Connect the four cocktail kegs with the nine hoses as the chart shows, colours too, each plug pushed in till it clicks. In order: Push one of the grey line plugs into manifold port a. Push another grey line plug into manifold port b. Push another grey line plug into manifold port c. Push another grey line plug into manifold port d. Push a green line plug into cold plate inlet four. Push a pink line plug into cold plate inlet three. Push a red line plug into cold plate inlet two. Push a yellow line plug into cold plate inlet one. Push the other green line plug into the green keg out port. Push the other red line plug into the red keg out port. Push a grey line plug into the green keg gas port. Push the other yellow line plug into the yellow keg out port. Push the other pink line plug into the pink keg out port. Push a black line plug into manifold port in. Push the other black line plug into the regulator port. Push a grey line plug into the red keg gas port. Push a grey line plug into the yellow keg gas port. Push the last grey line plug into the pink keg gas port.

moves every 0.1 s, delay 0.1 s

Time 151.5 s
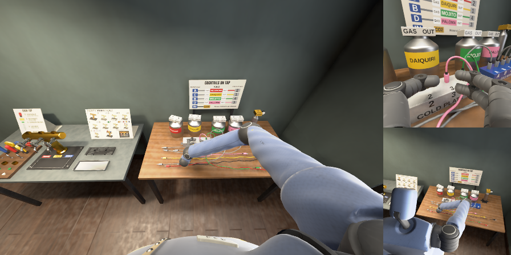C545 R515722432541514590590507458030t500473658i515525660m485527660e578624361

R484485466498494506500
R490485477495490510500
R493484484493489512500
R495483486493490513500
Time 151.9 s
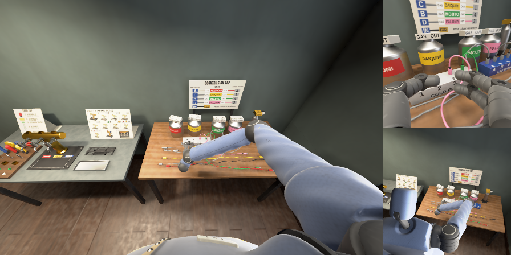C545 R509717420529524593593515467028t500474659i515524660m485525660e586620362

R495482488492491514500
R494482491491492514500
R491484491490493514500
R489487491489494514500
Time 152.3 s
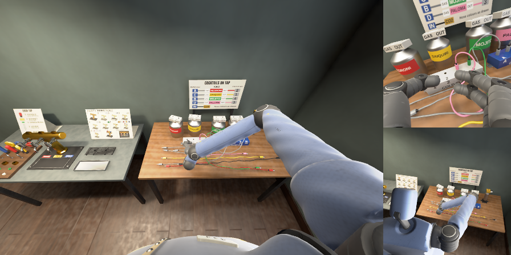C545 R506710415510539592592531477028t500474659i515524660m485525660e593602368

R486492492489495515500
R484496493488496515500
R483499494487498514500
R483500495487499513500
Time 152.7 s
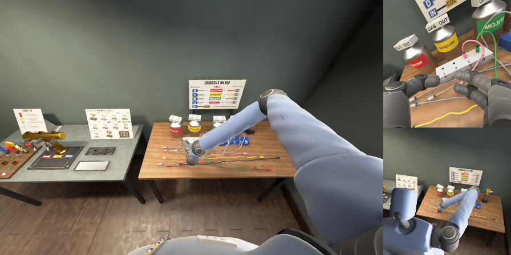C545 R500708412494554584585546476028t500474659i515524660m485525660e594584372

R483501494486500513500
R482501495486501513500
R482502495485503512500
R481502495485504511500
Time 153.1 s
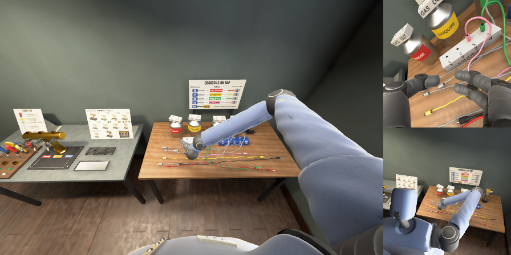C545 R493710410485566574577555466028t500474659i515524660m485525660e601584370

R480502495485506509500
R480502496485508508500
R479502496485509507500
R479503495486510505500
